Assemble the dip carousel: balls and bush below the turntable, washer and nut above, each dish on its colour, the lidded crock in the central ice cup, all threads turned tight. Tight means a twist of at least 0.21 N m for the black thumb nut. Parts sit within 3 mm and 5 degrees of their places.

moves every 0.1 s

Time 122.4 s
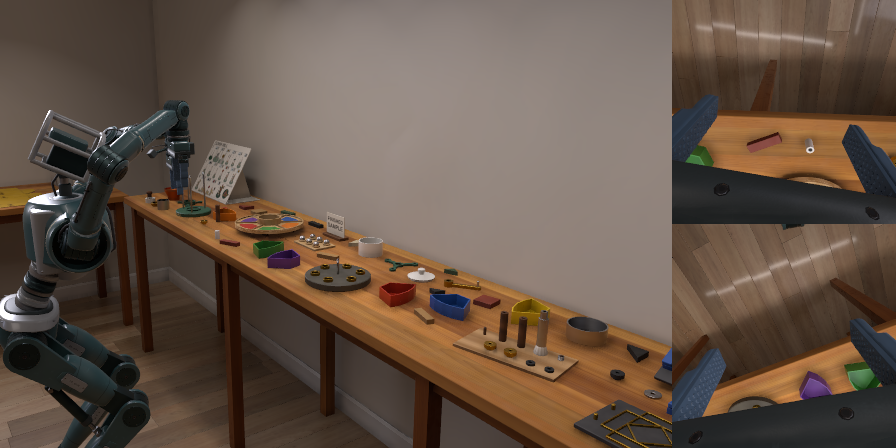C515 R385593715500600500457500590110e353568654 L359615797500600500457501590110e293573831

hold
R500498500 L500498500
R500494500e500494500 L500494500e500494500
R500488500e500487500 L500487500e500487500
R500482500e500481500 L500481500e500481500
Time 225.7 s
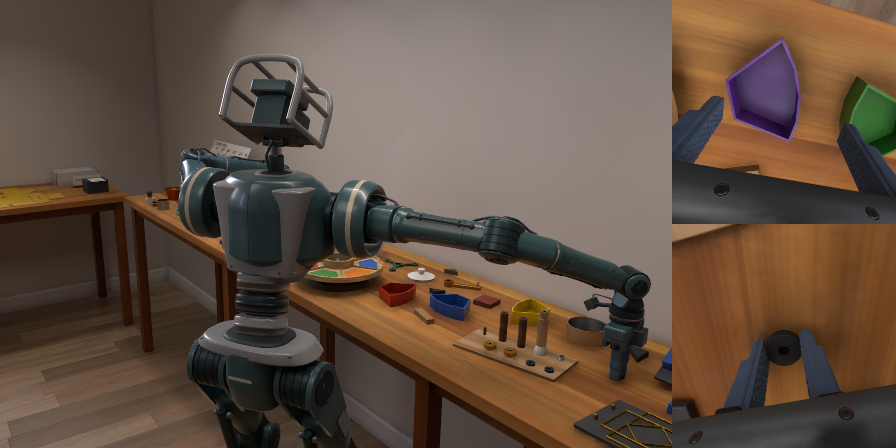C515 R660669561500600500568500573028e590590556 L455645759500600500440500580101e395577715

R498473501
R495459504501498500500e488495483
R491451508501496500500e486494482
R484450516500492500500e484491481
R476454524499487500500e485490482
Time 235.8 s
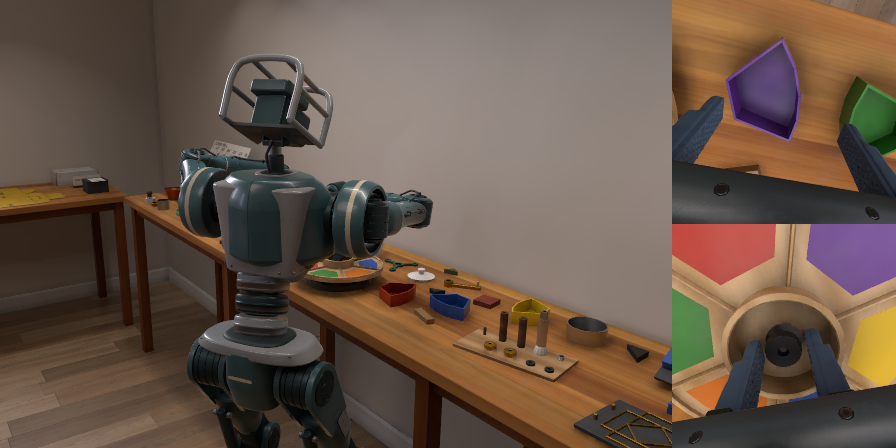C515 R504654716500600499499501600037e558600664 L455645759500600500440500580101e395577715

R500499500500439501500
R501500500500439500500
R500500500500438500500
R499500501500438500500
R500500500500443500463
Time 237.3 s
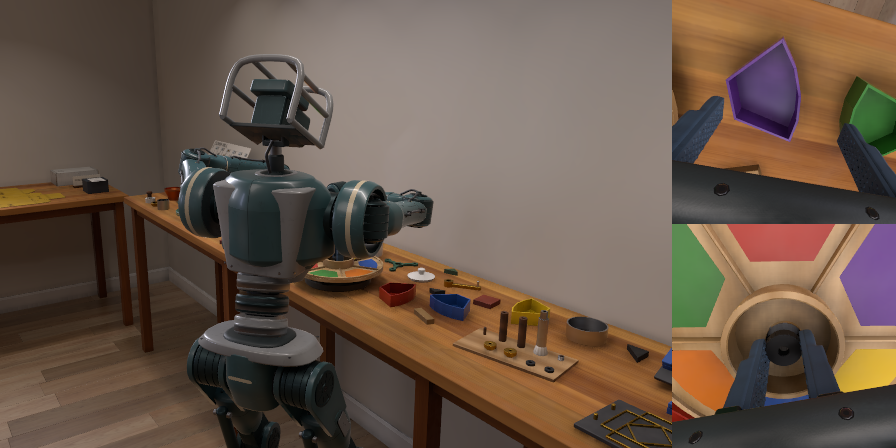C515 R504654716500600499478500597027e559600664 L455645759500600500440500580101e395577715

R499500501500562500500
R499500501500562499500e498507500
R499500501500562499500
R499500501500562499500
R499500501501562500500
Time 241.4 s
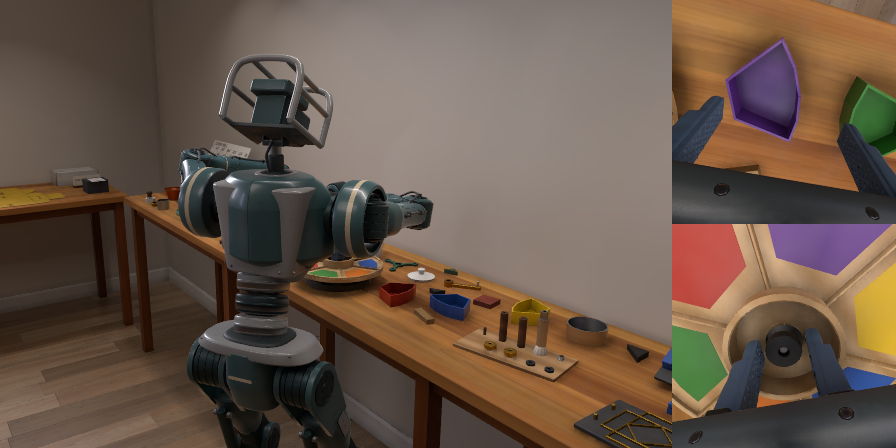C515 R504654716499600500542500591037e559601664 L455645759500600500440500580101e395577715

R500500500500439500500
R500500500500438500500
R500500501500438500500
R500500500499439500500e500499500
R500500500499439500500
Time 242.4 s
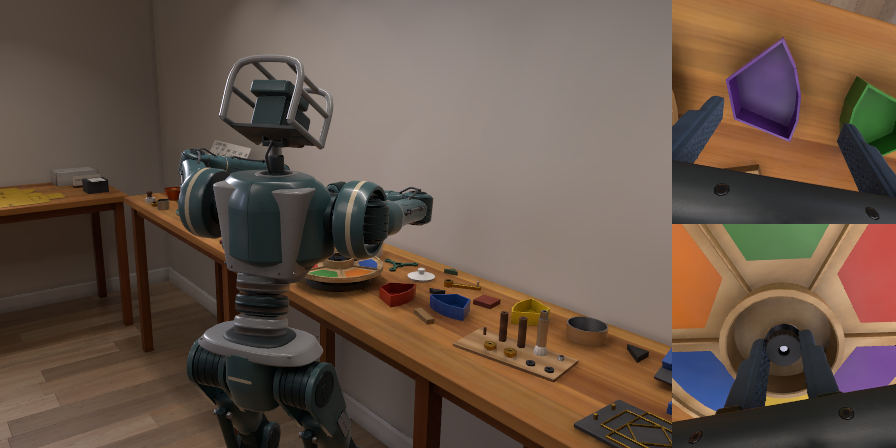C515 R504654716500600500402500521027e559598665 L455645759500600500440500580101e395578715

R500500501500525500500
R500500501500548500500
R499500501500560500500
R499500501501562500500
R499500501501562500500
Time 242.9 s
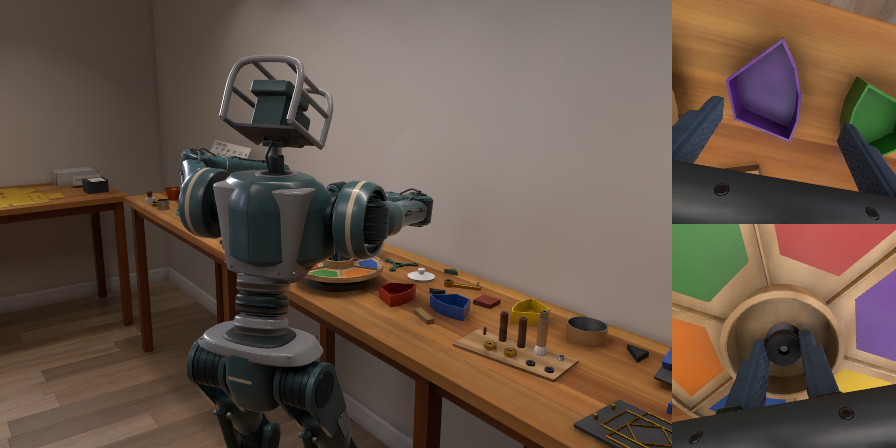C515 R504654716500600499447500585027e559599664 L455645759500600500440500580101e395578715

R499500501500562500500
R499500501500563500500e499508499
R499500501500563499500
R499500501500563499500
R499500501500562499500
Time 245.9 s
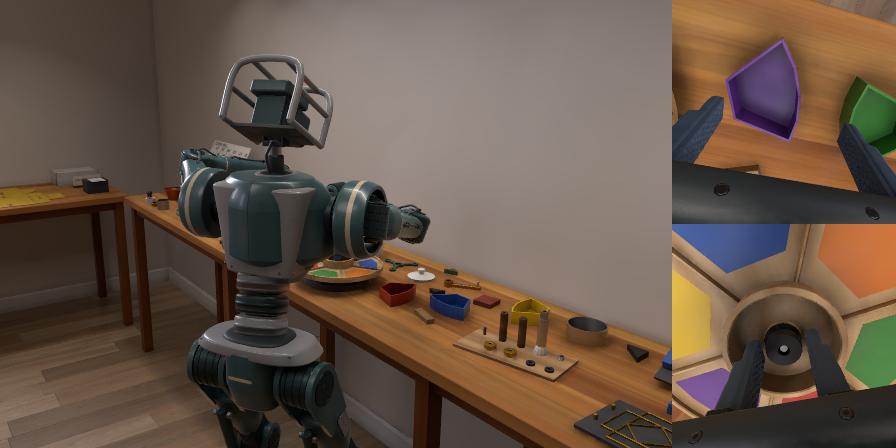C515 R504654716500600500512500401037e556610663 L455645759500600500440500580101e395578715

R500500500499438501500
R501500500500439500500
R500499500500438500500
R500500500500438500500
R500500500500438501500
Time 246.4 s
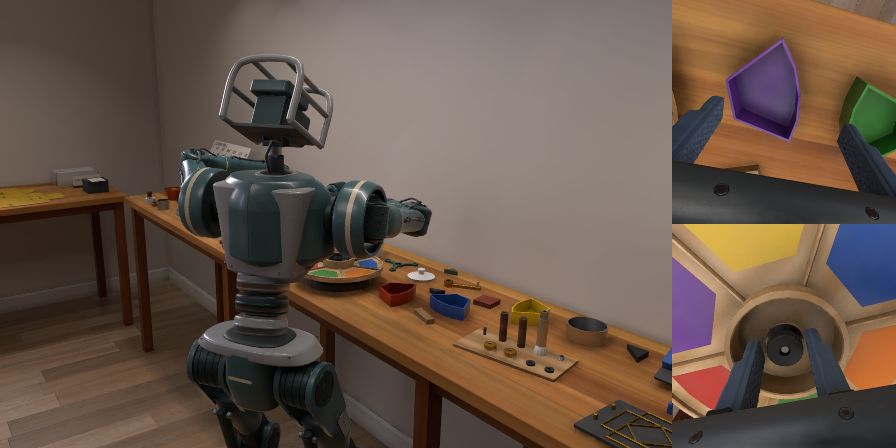C515 R504654716500600500591500458037e557605664 L455645759500600500440500580101e395578715

R500500500500439501500
R500499500500439501500
R500500500500439500500
R500500500500438500500
R500500500500438500500
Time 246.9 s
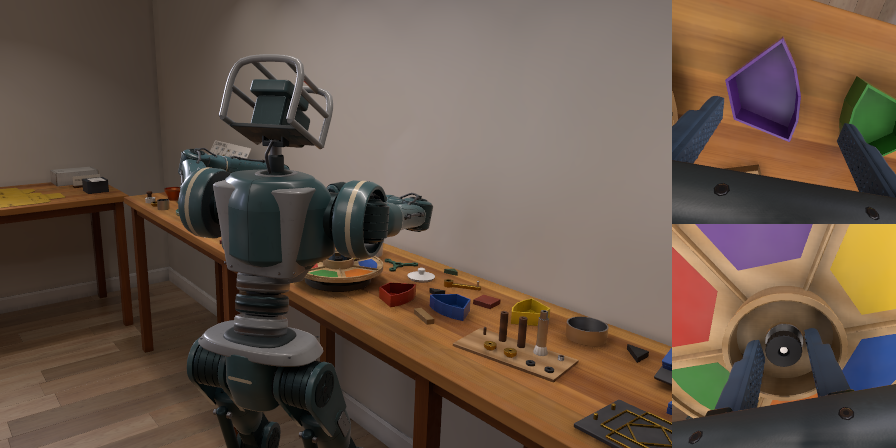C515 R504654716500600500570500572037e558602664 L455645759500600500440500580101e395578715

R500500500500439500500
R500500500500438500500
R500500500499439501500
R500500500499439501500
R500500500500438500500
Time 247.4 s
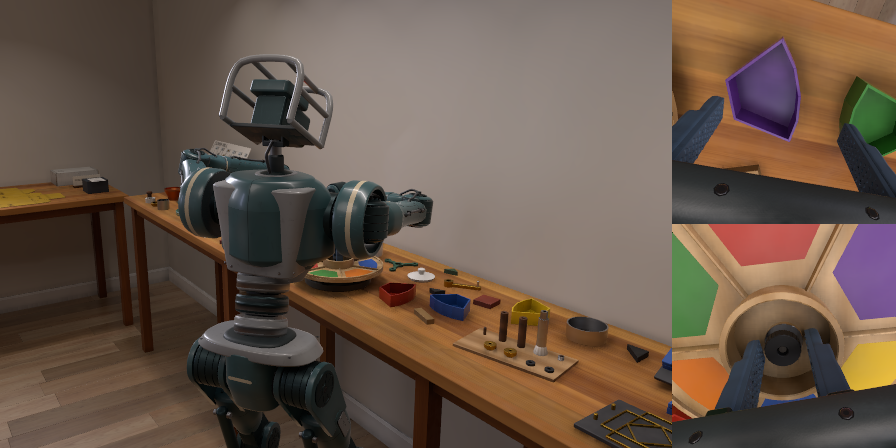C515 R504654716499600499466500594037e559599664 L455645759500600500440500580101e395578715

R500500500500439500500
R500500500500439500500
R500500501500443501463
R500500500500464500500
R500500500500486500500
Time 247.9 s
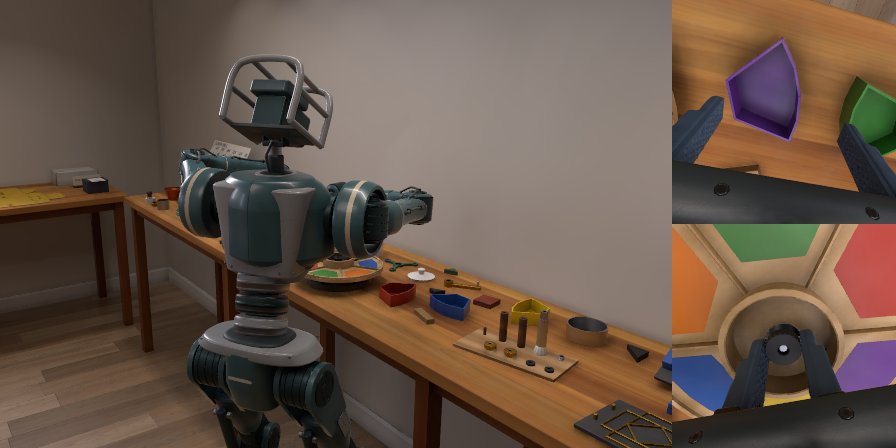C515 R504654716500600500403500524028e559598664 L455645759500600500440500580101e395578715

hold
R499500500500504500500
R499500500500525500500
R499500500500548500500
R499500500500559500500e499506500
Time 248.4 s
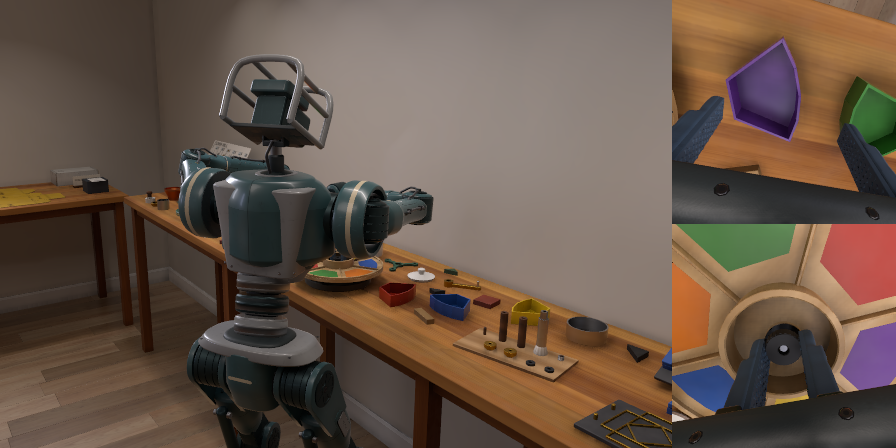C515 R504654716500600500410500544027e559598664 L455645759500600500440500580101e395578715

R499500500500562500500
R499500500500563500500
R499500500500563500500
R499500501500562500500
R499500501500562500500
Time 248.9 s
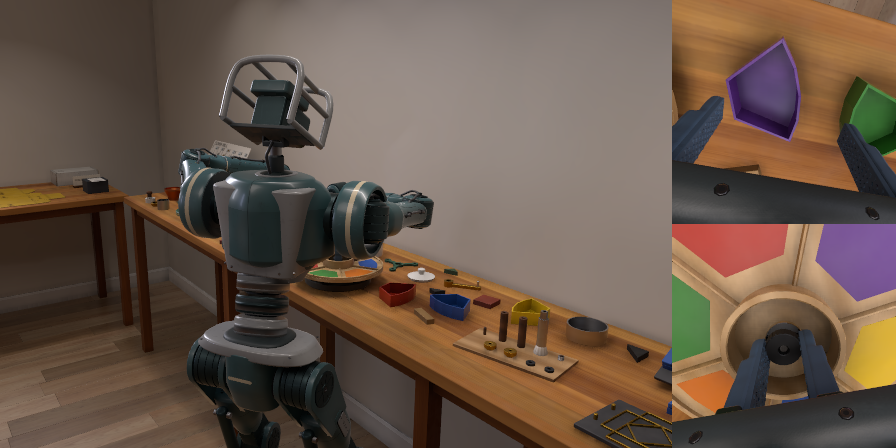C515 R504654716499600500500500600027e559601664 L455645759500600500440500580101e395578715

R499500501500562499500e497508500
R499500501500563499500
R499500501501563500500
R499500502501562500500
R499500502501562499500
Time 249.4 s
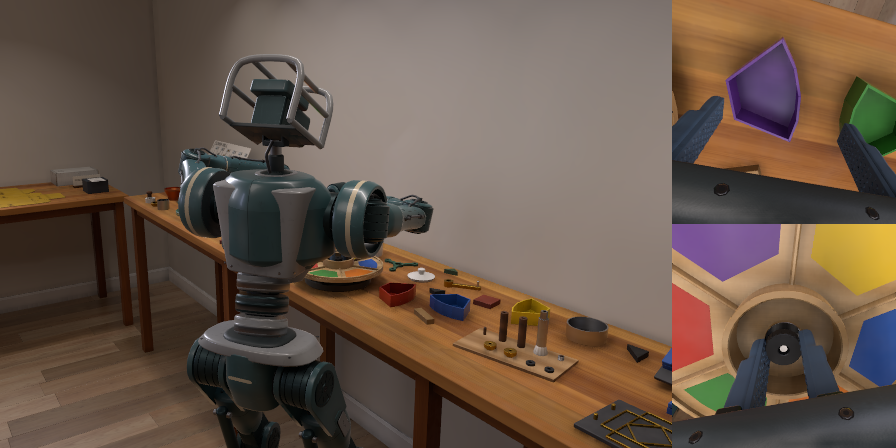C515 R504654716499600499594501533027e558604664 L455645759500600500440500580101e395577715

R499500502500563499500
R500500502500563499500
R500500502501562499500
R500500502501562499500
R500500501500563499500
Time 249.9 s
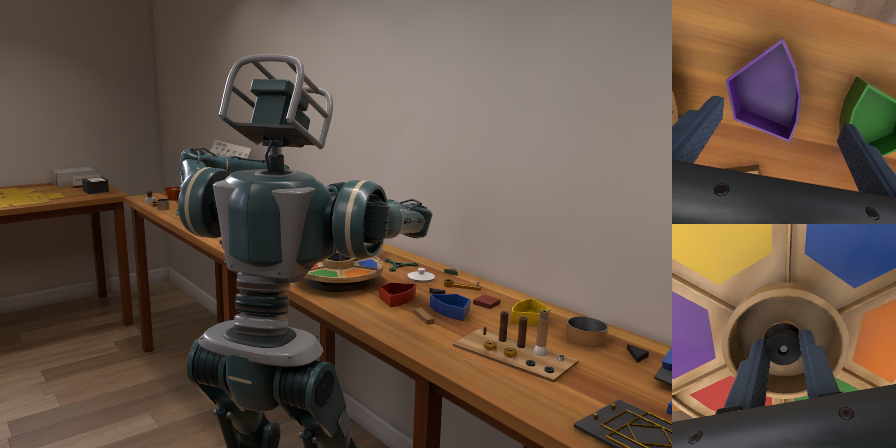C515 R504654716499600500571500429027e557607664 L455645759500600500440500580101e395577715

R500500501500563499500
R500500501500562499500e495510500
R500500501500562499500
R501500501500558500500
R501500500500537500500
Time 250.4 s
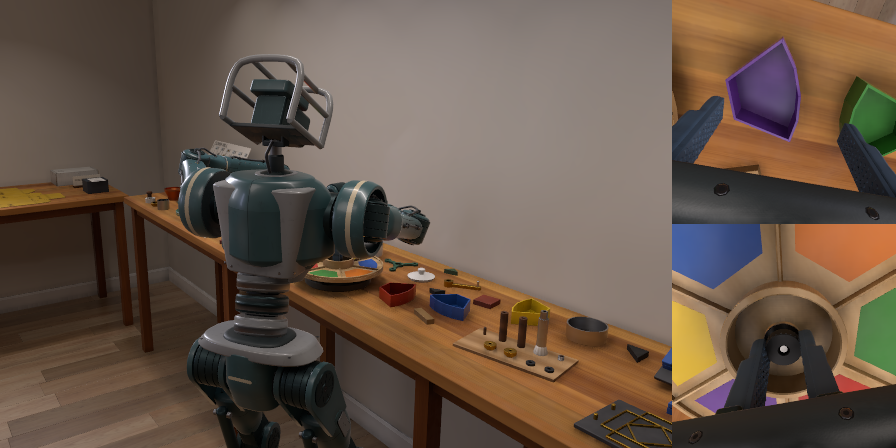C515 R504654716500600500468500405027e556612663 L455645759500600500440500580101e395578715

hold
R500500500
hold
R500500500500500500510
hold
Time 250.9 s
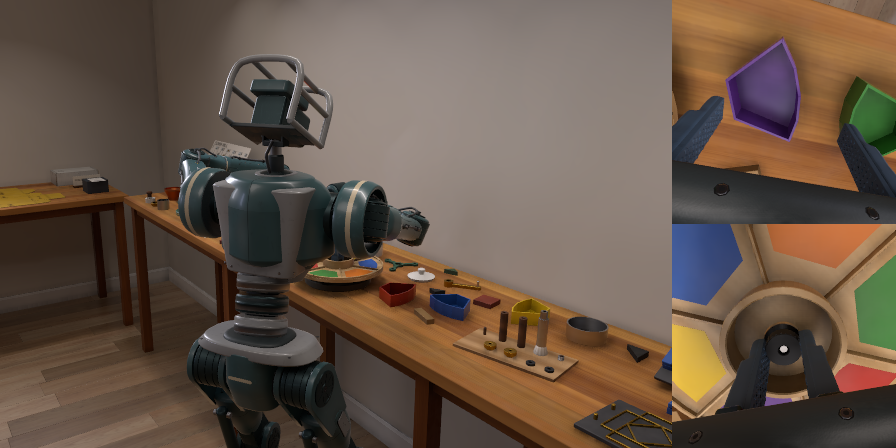C515 R504654716499600500456499410031e555612663 L455645759500600500440500580101e395578715

hold
hold
R500500500500496500500
R500500500500475500500
R500500500500453500500
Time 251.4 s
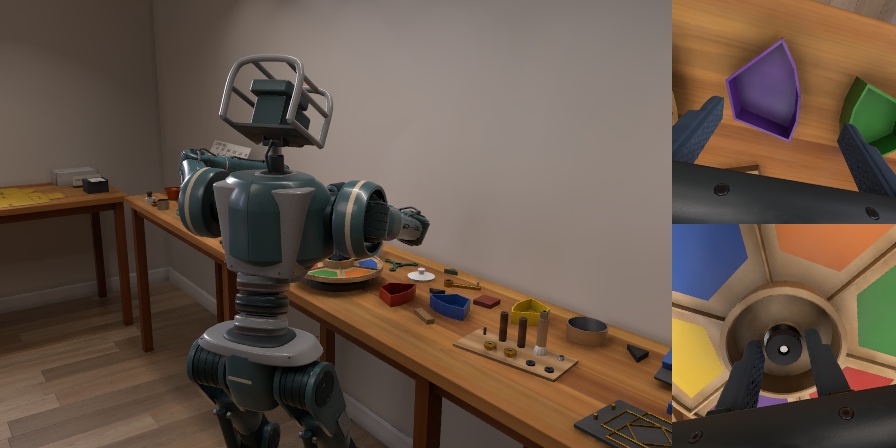C515 R504654716500600500462500408037e556612663 L455645759500600500440500580101e395578715

R500500500500442500500
R501500500500440500500
R500500500500439501500
R500499501500439501500
R500500500500439500500
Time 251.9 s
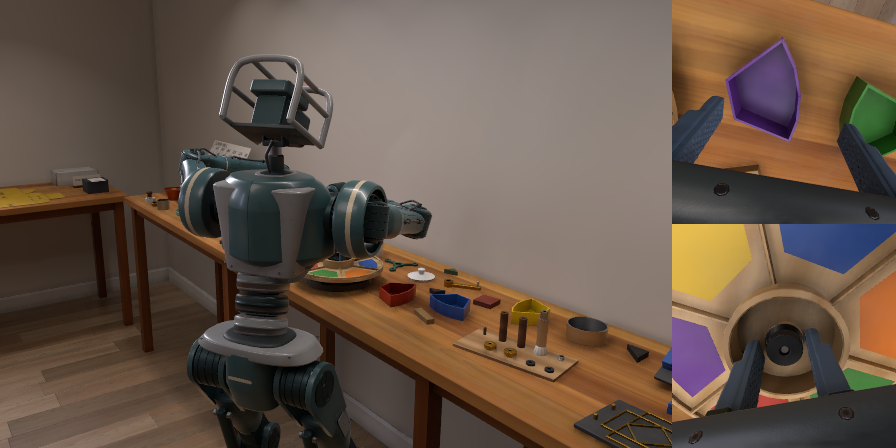C515 R504654716499600500571500429037e557607664 L455645759500600500440500580101e395578715

R500500500500439500500
R500500500500439500500
R500500500500439501500
R500500500500439501500
R500500500500439500500
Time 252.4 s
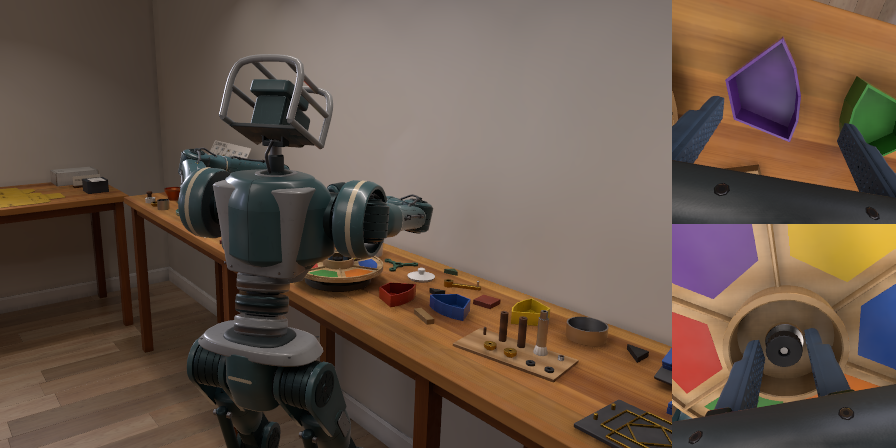C515 R504654716499600500595501532037e558603664 L455645759500600500440500580101e395578715

R500500500500439500500
R500500500500439500500
R500499500500440500500
R500500500500440500500
R500500500499439500500
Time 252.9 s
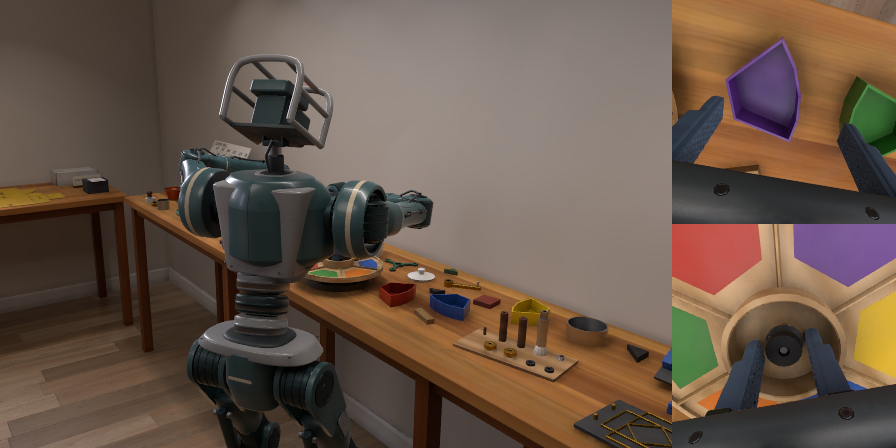C515 R504654716500600500524500597037e559600664 L455645759500600500440500580101e395578715

R500500501499439500500
R500500501500439501500
R500500500500439501500
R500500499500439500500
R500500500500443500463
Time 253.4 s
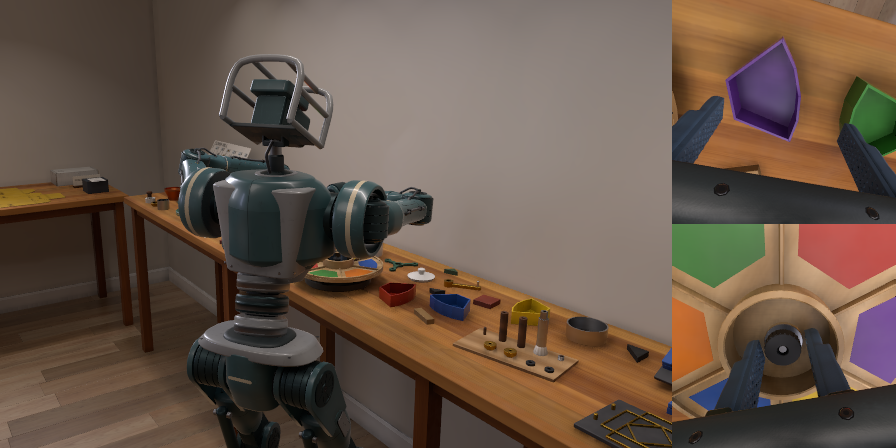C515 R504654716500600500417500555037e559598664 L455645759500600500440500580101e395578715

R500500500500464500500
hold
R499500500500498500500
R499500500500504500500
R499500500500525500500
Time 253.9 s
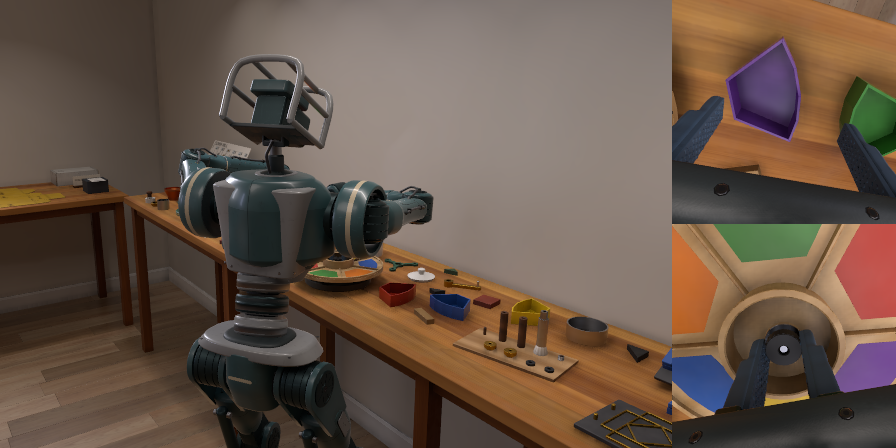C515 R504655716500600500404500528028e559598665 L455645759500600500440500580101e395578715

R499500500500547500500e499506500
R499500500500558500500
R499500500500561500500
R499500500500562500500
R499500501500562500500
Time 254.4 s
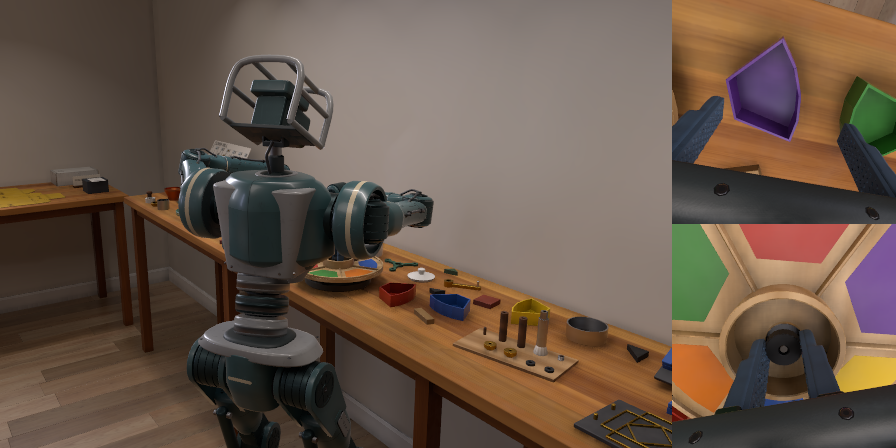C515 R504655716500600500470500595028e559600664 L455645759500600500440500580101e395578715

R499500501500562500500
R499500501500562499500
R499500501500562499500
R499500501500562500500e498507500
R499500501501561500500
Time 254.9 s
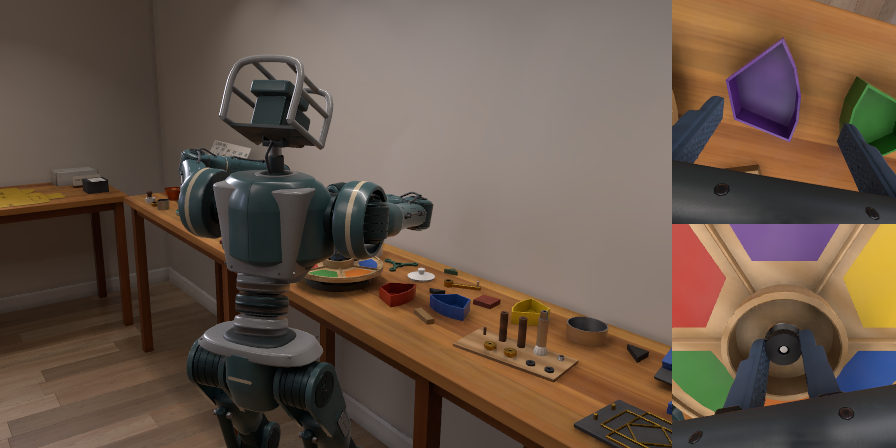C515 R504655716500600499573501569028e558602664 L455645759500600500440500580101e395578715

R499500502501561500500
R499500502501562499500
R499500502501562499500
R500500502500562499500
R500500502500562499500e497510499
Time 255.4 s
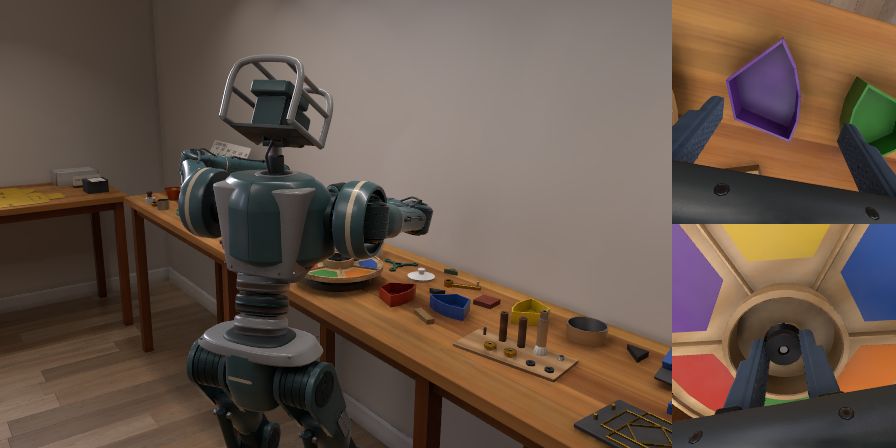C515 R504655716499600499594501465028e558605664 L455645759500600500440500580101e395578715

R500500502500562499500
R500500501500562499500
R500500501500562498500
R500500501500561498500
R500500501500561499500
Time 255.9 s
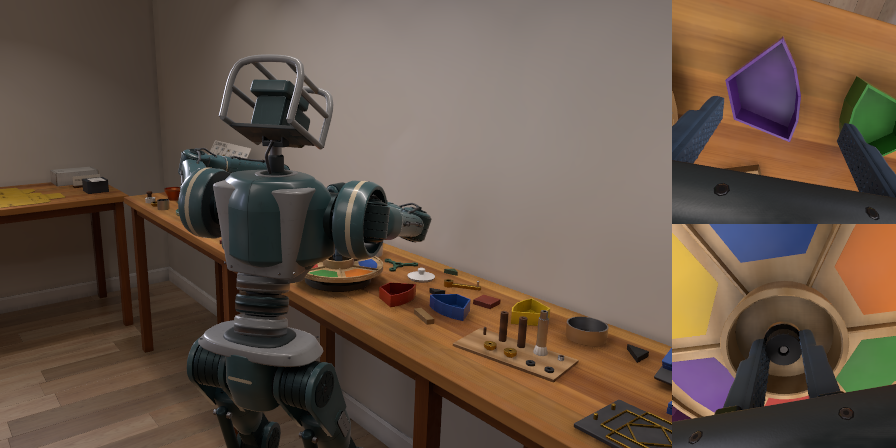C515 R504655716500600500510500400028e557610663 L455645759500600500440500580101e395578715

R500500501500557500500
R500500501500537500500
hold
R500500500500503500500
hold
hold
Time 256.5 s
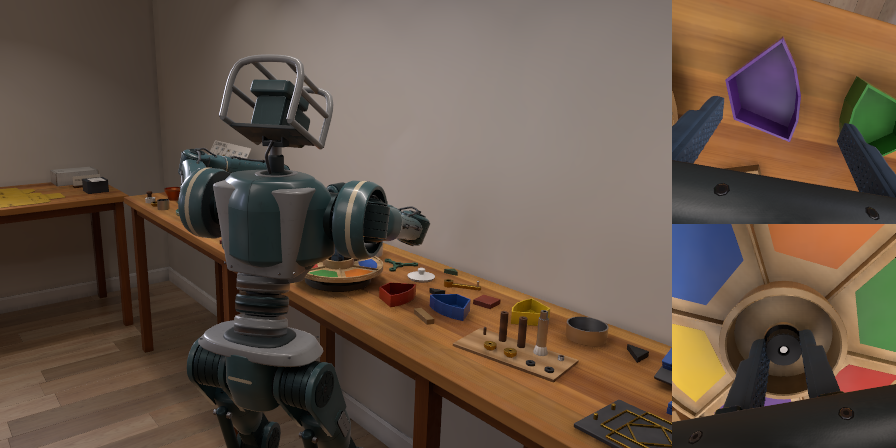C515 R504655716500600500457500410028e556612663 L455645759500600500440500580101e395578715

R500500500500501500510
R500500500500501500509
hold
hold
R500500500500497500500
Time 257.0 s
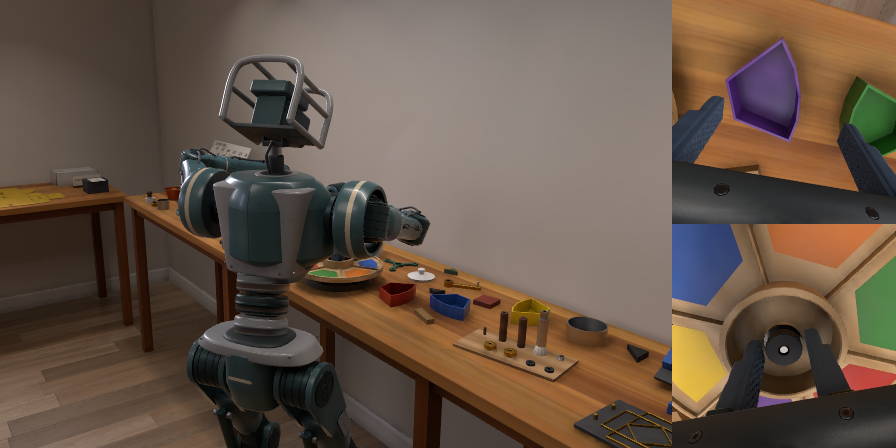C515 R504655716500600500457500410037e556612663 L455645759500600500440500580101e395578715

R500500500500478500500
R500500500500458500500
R501500500500449500500
R501500500500451500463
R500500500500468500500
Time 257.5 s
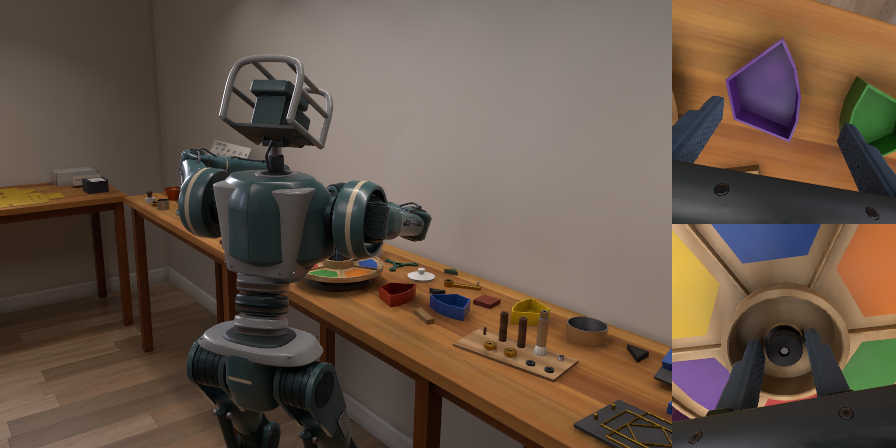C515 R504655716500600500522500402036e557609663 L455645759500600500440500580101e395578715

hold
R500500501500498500500
R500500501500503500500
R500500501500522500500
R500500501500542500500
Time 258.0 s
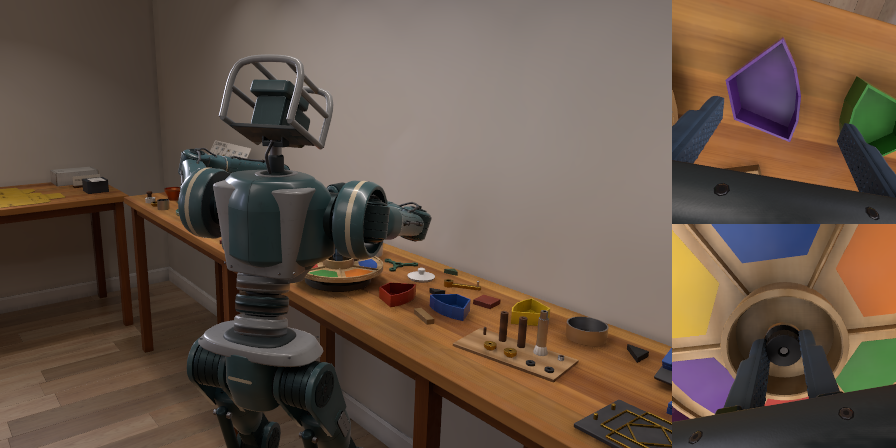C515 R504655716500600500514500401027e557609663 L455645759500600500440500580101e395578715

R500500501500554500500e496512498
R500500501500552500500
R499500501500534500500
R500500501500514500500
hold
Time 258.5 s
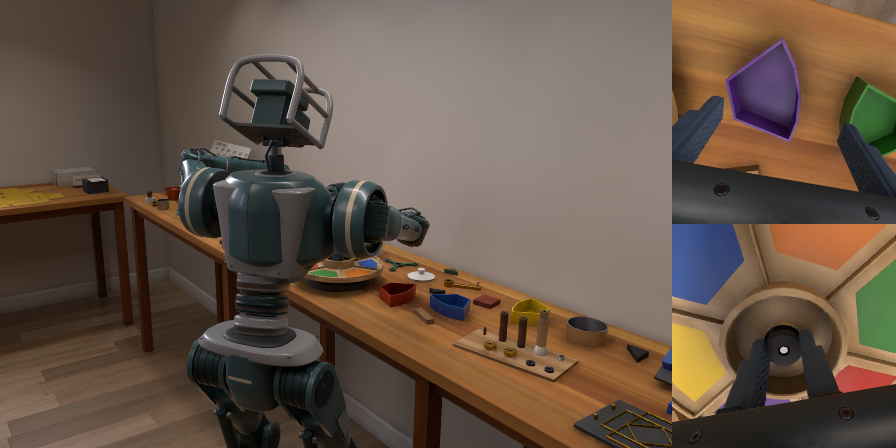C515 R504655716499600500458499409027e555613663 L455645759500600500440500580101e395578715

hold
R500500500500502500510
hold
hold
hold
hold
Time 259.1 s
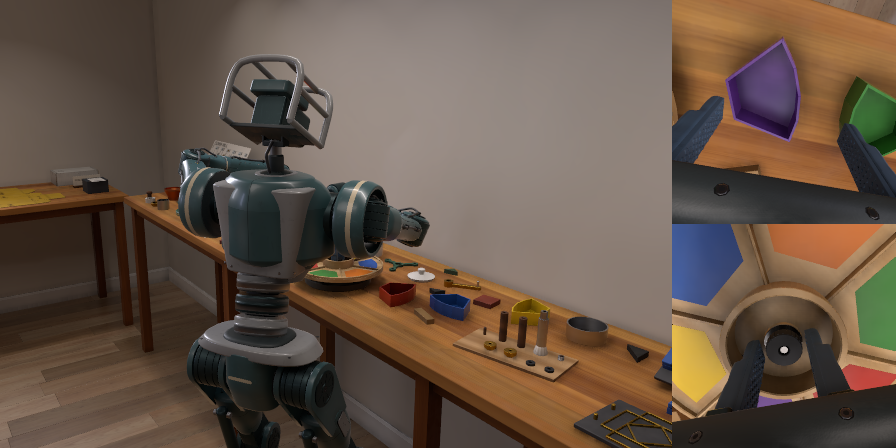C515 R504655716499600500456499410037e555613663 L455645759500600500440500580101e395578715

hold
R500486500500500500540
R503472498500498500540
R514469487500487500540e522473495
R529477473500474500540e540469483
R542493462500464500540e550483468
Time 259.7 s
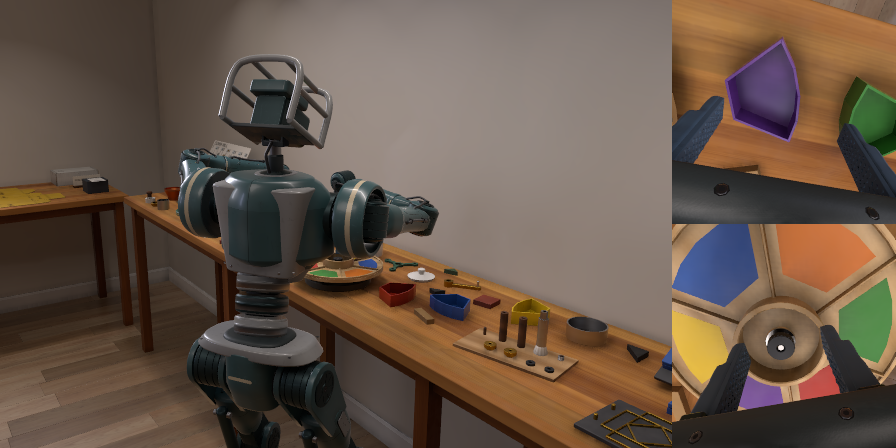C515 R510644711500600500474500403067e564603661 L455645759500600500440500580101e395578715

R548509456500458500534e551498457
R550517453499455500500
R550518453499455500500
R549517454499456500500
R546516457499459499500
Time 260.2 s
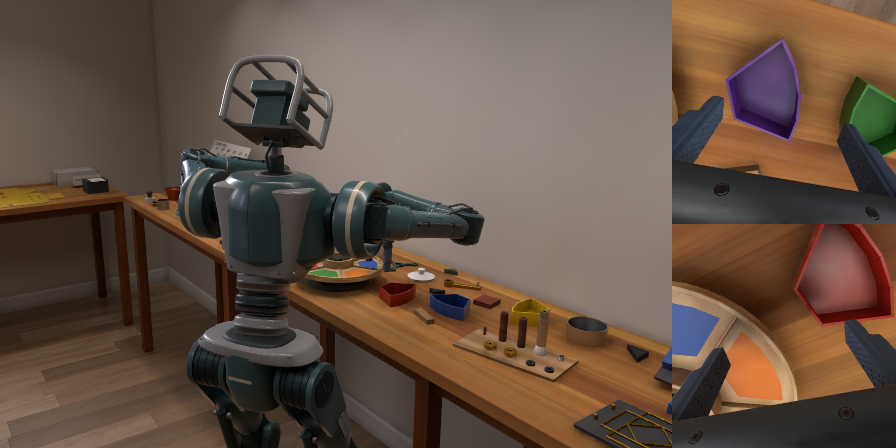C515 R537650687500600500551500414101e589604634 L455645759500600500440500580101e395578715

R535514467500468499500
R524512477499478500500
R512507488499489500500
hold
hold
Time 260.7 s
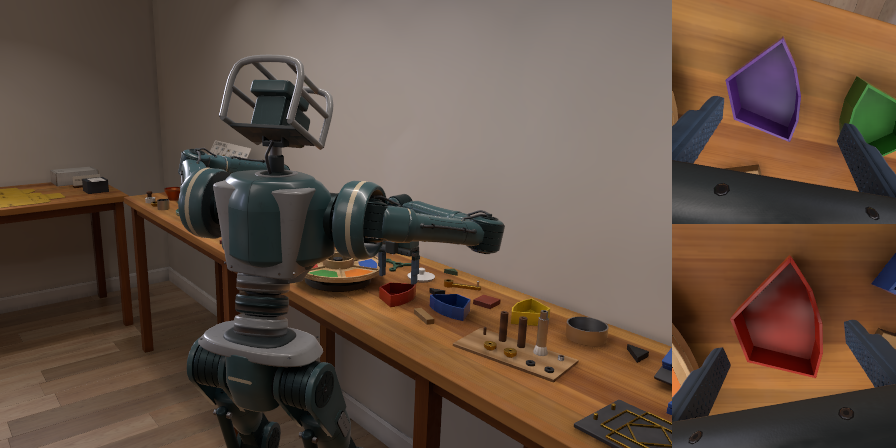C515 R548655677500600500577500436101e596604619 L455645759500600500440500580101e395578715

R500500501500500500500
hold
hold
R498508501
R496517501500499500500
R497521501
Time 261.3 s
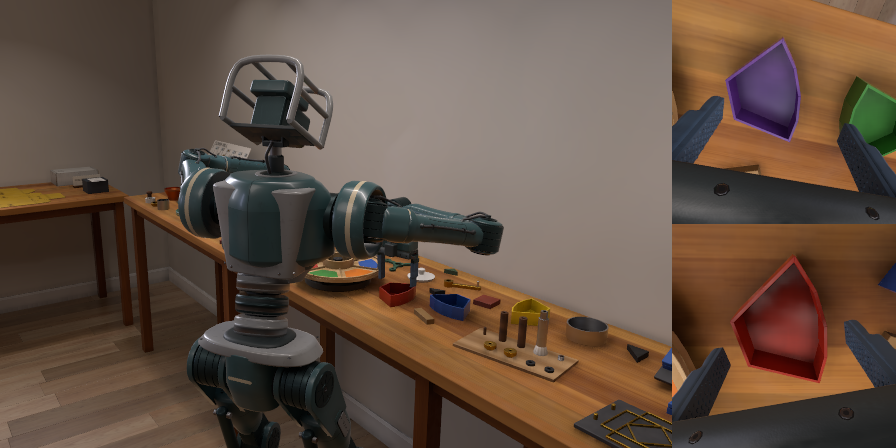C515 R547659677500600500578500437101e595606620 L455645759500600500440500580101e395578715

R499519500
R500511500
hold
hold
hold
R500500500500500500460
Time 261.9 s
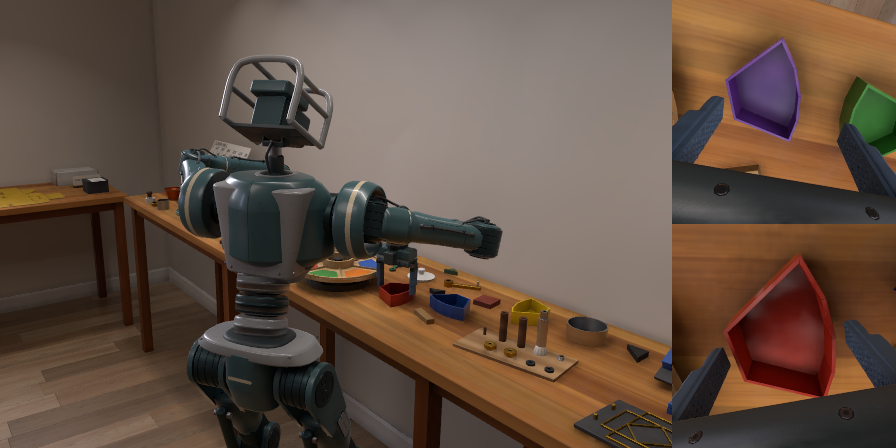C515 R547664677500600500578500437101e595608620 L455645759500600500440500580101e395578715

R500500500500500500460
R500500500500500500460
R500500500500500500460
R500500500500500500490
R500500500500500500490
R500493500500500500490
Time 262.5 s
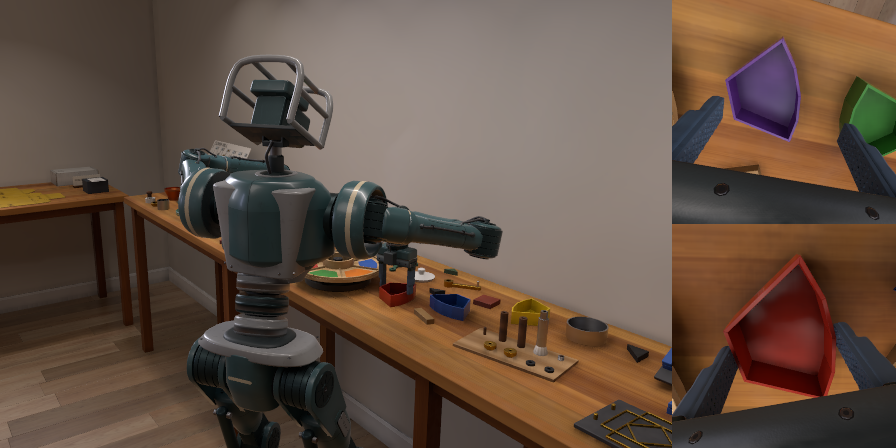C515 R547664677500600500578500437084e595608620 L455645759500600500440500580101e395578715

R500480500
R497465502500495500500
R492454504500488500500
R486456508500478500500
R481470511500468500500e493485524
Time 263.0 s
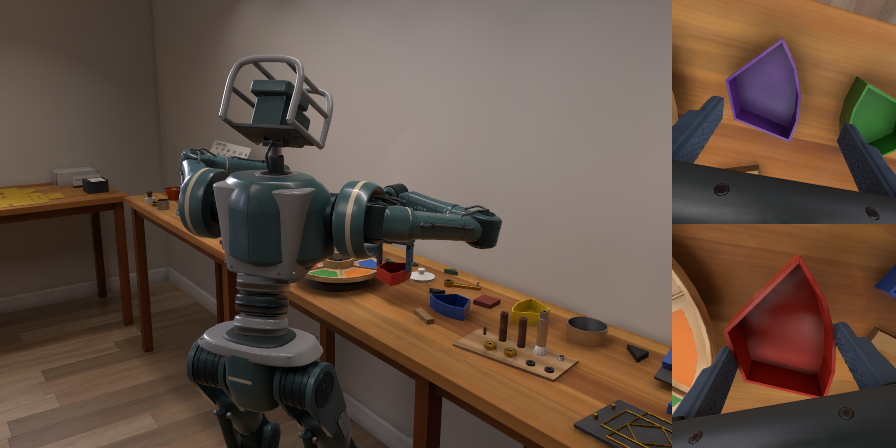C515 R544646679500600501587500452084e594601624 L455645759500600500440500580101e395578715

R478484514499461500500
R477492515499459500500
R476496515500458500500
R476498514500459500500
R476498514500459500500
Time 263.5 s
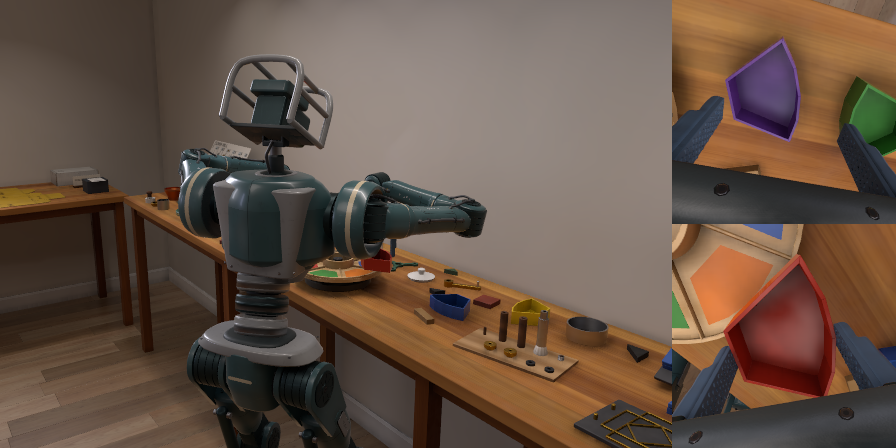C515 R532641686500600500597500524084e588598638 L455645759500600500440500580101e395578715

R476497515500458500500
R476497515500458500500
R477497514500458500500
R477497514500458501500
R476497515500458501500
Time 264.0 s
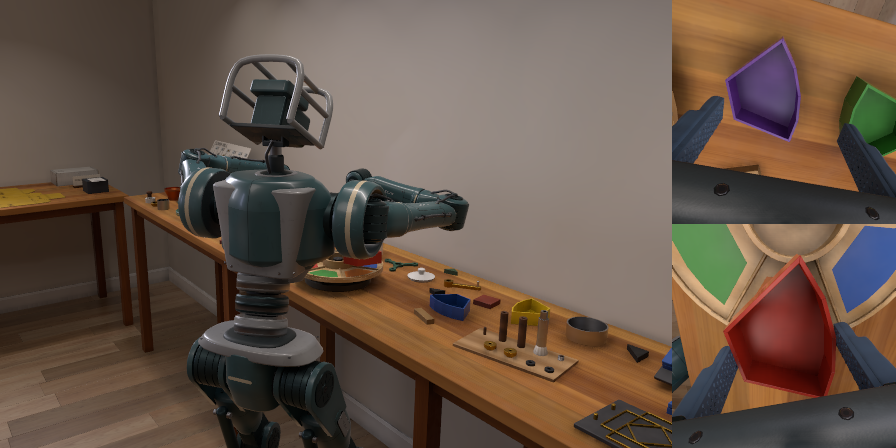C515 R519640694500600500553500585084e578597650 L455645759500600500440500580101e395578715

R476497515500458500500
R476497515500458500500
R476497514500458500500
R476497514500458500500
R476497514500458500500
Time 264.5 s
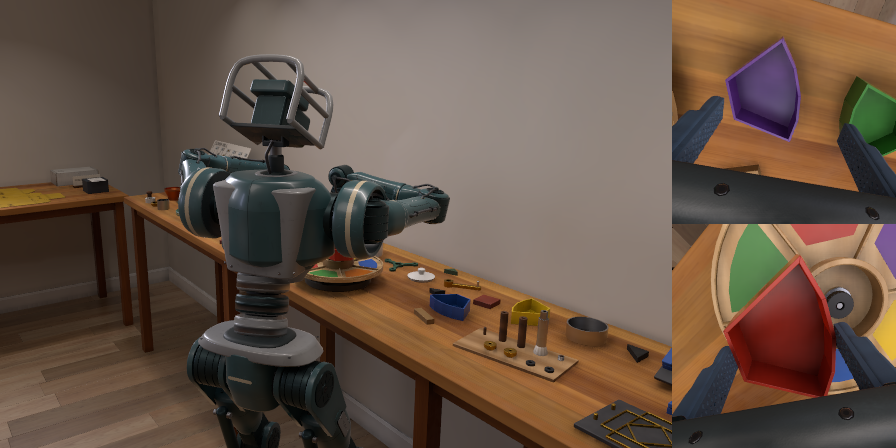C515 R506638701500600500479500598084e567595660 L455645759500600500440500580101e395578715

R476497515500458500500
R476497515500458500500
R476497515500457500500
R476497514500457500500
R476497514500458500500
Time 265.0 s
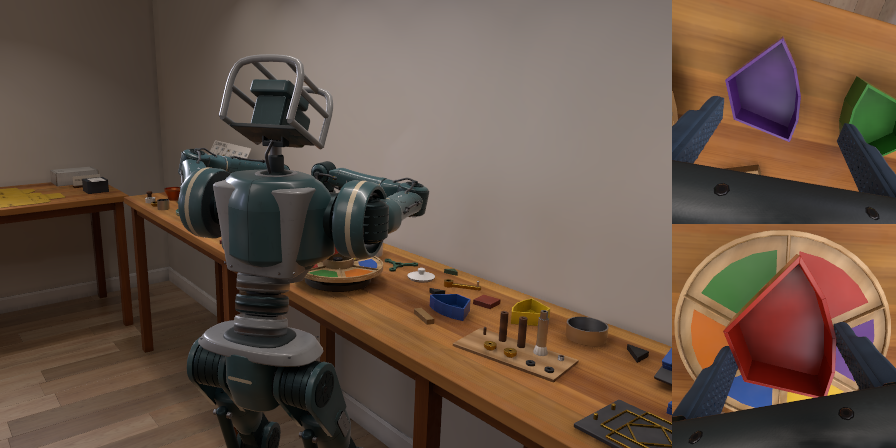C515 R494637708500600500420500560084e554592667 L455645759500600500440500580101e395578715

R477497514500459500500
R478497514500461500500
R481500511500467500500
R486504508500475500500
R492505505500485500500
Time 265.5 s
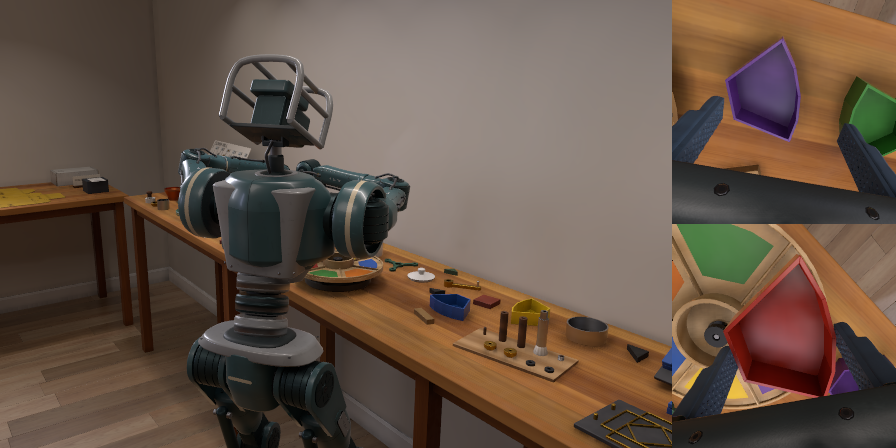C515 R482637715501600500400501493084e542590671 L455645759500600500440500580101e395578715

R497503502500494500500
hold
hold
hold
hold
R501508497500500501500
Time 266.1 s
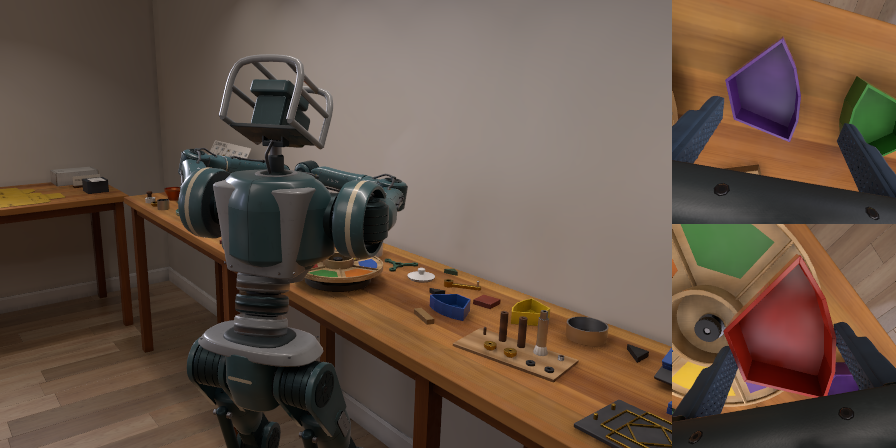C515 R481638715500600500401500488084e541591671 L455645759500600500440500580101e395578715

R501516495
R501521495
R500520498
R500519500
R500517500
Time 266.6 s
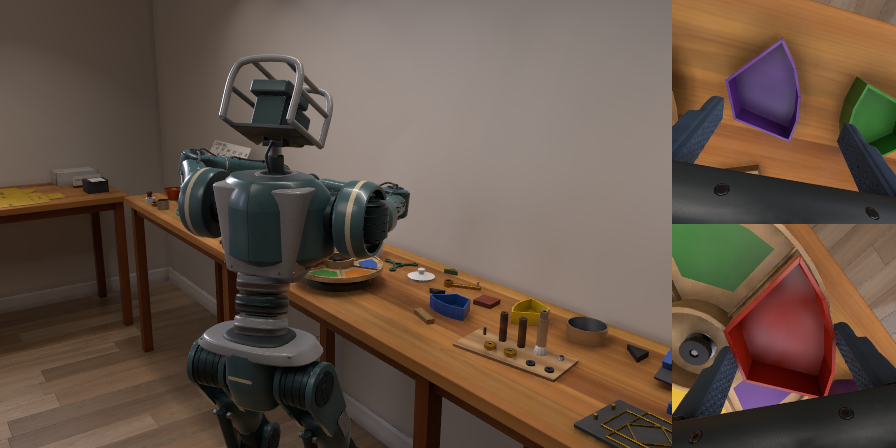C515 R481648713500600500401500488084e543596671 L455645759500600500440500580101e395578715

R500510500
R500504500500500500510
R500501500500500500508
hold
hold
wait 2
